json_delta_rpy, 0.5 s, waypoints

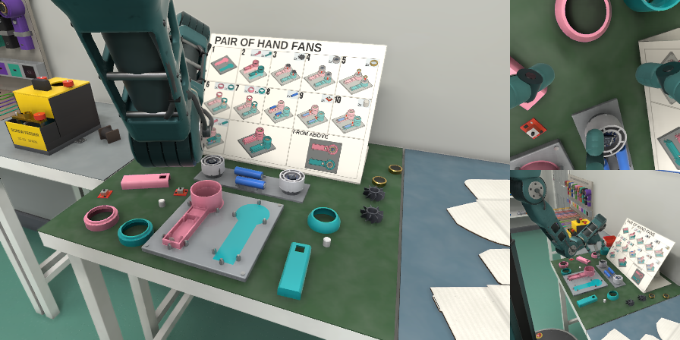R 339 366 71, 22 16 -96, 93 -34 15, 79, tips 0 -48 152, 42 24 152, -42 24 152. Base. Camera -22 -266 422, 59 62 -51, 72 -69 0

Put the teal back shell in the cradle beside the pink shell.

{"arm": {"position": {"x": 55.5, "y": 115.5, "z": -8.5}, "rotation": {"roll": 0.0, "pitch": 4.6, "yaw": -4.7}, "thumb": {"thumb_x": 0.0, "thumb_y": -0.2, "thumb_z": 0.0}, "index": {"index_x": 0.2, "index_y": 0.3, "index_z": 0.0}, "middle": {"middle_x": -0.2, "middle_y": 0.3, "middle_z": 0.0}}, "base": {"forward": 0.1, "left": 0.0, "turn_left": 0.0}}
